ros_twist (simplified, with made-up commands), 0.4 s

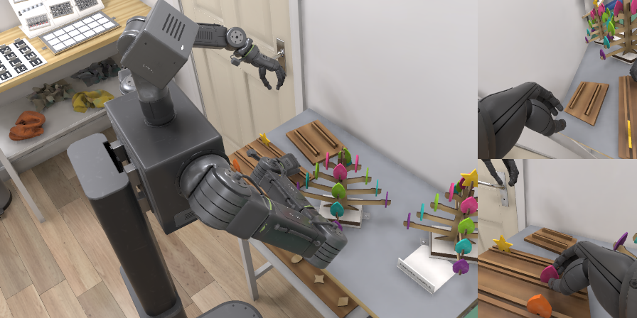R 403 142 47, 8 54 -84, 99 2 10, 14, tips 10 28 104, 18 54 105, 4 54 105, -10 61 102, -23 63 92. L 518 358 181, -1 -21 -98, -82 57 -11, 14, tips 10 -28 104, 17 -55 106, 3 -54 106, -11 -61 102, -23 -63 92. Base. Camera -123 -820 1139, 27 68 -69, 87 -48 -13

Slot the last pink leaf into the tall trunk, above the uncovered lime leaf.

right_twist: {linear: {x: 0.000, y: 0.000, z: -0.001}, angular: {x: 0.00, y: 0.00, z: 0.00}}
right_gripper: {position: 0.006}
right_thumb: {thumb_x: 0.001, thumb_y: 0.019, thumb_z: 0.000}
right_index: {index_x: 0.000, index_y: -0.015, index_z: 0.000}
right_middle: {middle_x: 0.000, middle_y: -0.019, middle_z: 0.000}
right_ring: {ring_x: 0.000, ring_y: 0.000, ring_z: 0.000}
right_little: {little_x: 0.000, little_y: 0.000, little_z: 0.000}
left_twist: {linear: {x: 0.000, y: 0.000, z: 0.000}, angular: {x: 0.00, y: 0.00, z: 0.00}}
left_gripper: {position: 0.014}
left_thumb: {thumb_x: 0.000, thumb_y: 0.000, thumb_z: 0.000}
left_index: {index_x: 0.000, index_y: 0.000, index_z: 0.000}
left_middle: {middle_x: 0.000, middle_y: 0.000, middle_z: 0.000}
left_ring: {ring_x: 0.000, ring_y: 0.000, ring_z: 0.000}
left_little: {little_x: 0.000, little_y: 0.000, little_z: 0.000}
cmd_vel: {linear: {x: 0.000, y: 0.000}, angular: {z: 0.000}}
